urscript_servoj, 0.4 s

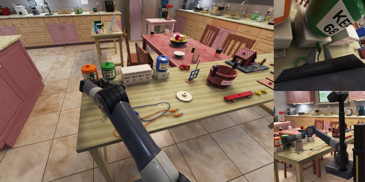R joints -27 65 40 -63 66 31, 763 151 52, 61 -60 -52, 2 -64 77, 27. Torso joints 393. Base. Head -14 40. Camera 24 134 588, 74 -19 -64, -24 -97 0
servoj([-0.4654, 1.1381, 0.7064, -1.0910, 1.1533, 0.5378])
rq_move(193)
set_torso([0.393])
set_base([0.000, 0.000, 0.0000])
set_head([-0.2465, 0.6945])

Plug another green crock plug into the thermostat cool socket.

servoj([-0.4748, 1.1357, 0.6983, -1.0879, 1.1659, 0.5325])
rq_move(192)
set_base([0.000, 0.000, 0.0001])
set_head([-0.2487, 0.6945])
